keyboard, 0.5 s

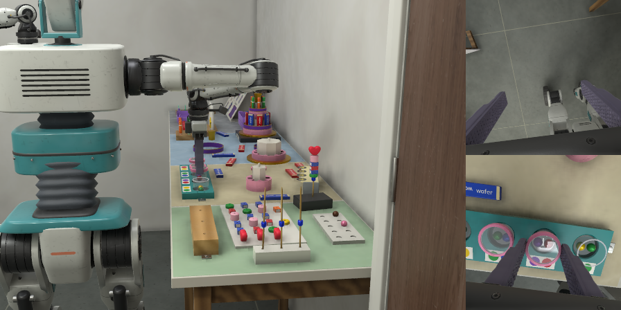R -114 490 1776, 0 100 -1, 11 0 -99, 59. L -672 244 1826, 0 100 0, 99 0 12, 128. Base. Camera 556, 0 24 97, 100 0 0

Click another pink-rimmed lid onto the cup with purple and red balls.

R> f6 z11
